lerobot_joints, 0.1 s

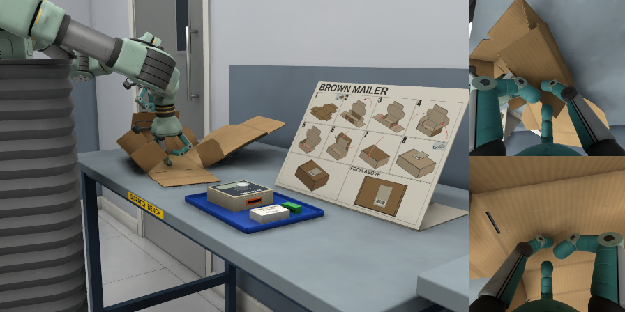R joints 67 2 -94 79 92 -90 52, 465 86 813, 6 8 -99, 56 82 10, 13, tips 0 4 143, 17 10 109, -17 10 108. L joints 47 51 -43 107 119 -117 -4, 457 263 941, 1 -29 -96, -4 96 -29, 11, tips 0 -3 145, 16 -9 108, -17 -9 109. Torso joints 424. Base. Camera 188 -1342 1125, 32 93 -20, 95 -32 0
{"right_j1.pos": 66.8, "right_j2.pos": 1.8, "right_j3.pos": -94.4, "right_j4.pos": 79.3, "right_j5.pos": 91.8, "right_j6.pos": -90.5, "right_j7.pos": 52.1, "right_grip.pos": 9, "right_thumb_x.pos": 0.0, "right_thumb_y.pos": 4.0, "right_thumb_z.pos": 142.8, "right_index_x.pos": 16.7, "right_index_y.pos": 9.6, "right_index_z.pos": 108.6, "right_middle_x.pos": -17.0, "right_middle_y.pos": 9.8, "right_middle_z.pos": 108.1, "left_j1.pos": 47.0, "left_j2.pos": 51.2, "left_j3.pos": -43.0, "left_j4.pos": 107.2, "left_j5.pos": 119.0, "left_j6.pos": -116.7, "left_j7.pos": -4.2, "left_grip.pos": 8, "left_thumb_x.pos": 0.0, "left_thumb_y.pos": -3.0, "left_thumb_z.pos": 145.0, "left_index_x.pos": 16.4, "left_index_y.pos": -9.2, "left_index_z.pos": 108.2, "left_middle_x.pos": -16.9, "left_middle_y.pos": -9.2, "left_middle_z.pos": 108.7, "t1.pos": 424.0, "forward.pos": 0.0, "left.pos": 0.0, "turn_left.pos": 0.0}

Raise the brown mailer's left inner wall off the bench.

{"right_j1.pos": 65.1, "right_j2.pos": 1.0, "right_j3.pos": -95.2, "right_j4.pos": 76.6, "right_j5.pos": 91.4, "right_j6.pos": -89.9, "right_j7.pos": 50.5, "right_grip.pos": 24, "right_thumb_x.pos": 0.0, "right_thumb_y.pos": -36.1, "right_thumb_z.pos": 157.3, "right_index_x.pos": 16.7, "right_index_y.pos": 9.9, "right_index_z.pos": 108.8, "right_middle_x.pos": -17.0, "right_middle_y.pos": 9.1, "right_middle_z.pos": 107.7, "left_j1.pos": 43.3, "left_j2.pos": 56.0, "left_j3.pos": -39.0, "left_j4.pos": 102.9, "left_j5.pos": 120.0, "left_j6.pos": -115.1, "left_j7.pos": -13.9, "left_grip.pos": 8, "left_thumb_x.pos": 0.0, "left_thumb_y.pos": -3.8, "left_thumb_z.pos": 144.7, "left_index_x.pos": 16.6, "left_index_y.pos": -9.2, "left_index_z.pos": 108.1, "left_middle_x.pos": -17.1, "left_middle_y.pos": -9.2, "left_middle_z.pos": 108.8, "t1.pos": 423.2, "forward.pos": 0.0, "left.pos": -0.1, "turn_left.pos": 0.0}
